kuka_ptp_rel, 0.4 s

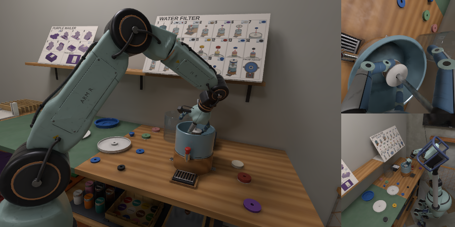R joints 40 21 91 44 65 -58, 480 -223 178, 35 40 -85, 93 -10 34, 83, tips 0 -16 144, 67 38 147, -46 33 147. Torso joints 165. Base. Camera -274 -387 484, 90 32 -29, 34 -94 5

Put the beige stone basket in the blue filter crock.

PTP_REL {A1 0.12, A2 -0.16, A3 0.21, A4 0.07, A5 0.02, A6 -0.17}
GRIP(94.9)
SET_thumb({thumb_x 0.0, thumb_y -6.1, thumb_z -0.2})
SET_middle({middle_x 0.6, middle_y -0.3, middle_z 0.0})
SET_base({forward 0.3, left -0.1, turn_left 0.03})
